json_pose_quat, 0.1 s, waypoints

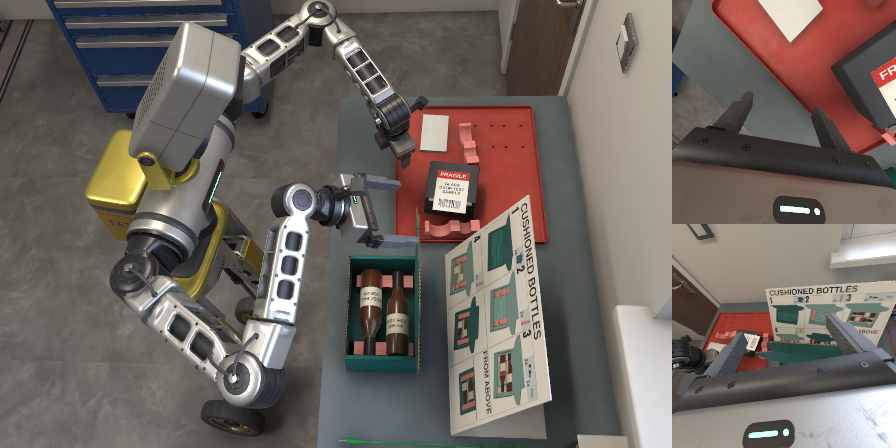R 481 -20 412, 78 37 -50, 42 -91 0, 110. L 404 345 109, -2 27 -96, 64 -74 -22, 82. Base. Camera 587 -654 1438, -18 49 -85, 97 23 -7
{"right": {"position": [0.481, -0.020, 0.412], "rotation": [0.108, -0.846, -0.188, -0.488], "gripper": 0.110}, "left": {"position": [0.404, 0.345, 0.109], "rotation": [0.131, -0.931, -0.339, -0.036], "gripper": 0.082}, "base": [0.000, 0.000, 0.000]}

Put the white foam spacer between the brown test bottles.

{"right": {"position": [0.480, -0.020, 0.412], "rotation": [0.111, -0.845, -0.185, -0.489]}, "left": {"position": [0.424, 0.374, 0.103], "rotation": [0.138, -0.881, -0.448, -0.058]}, "base": [0.000, 0.000, 0.001]}
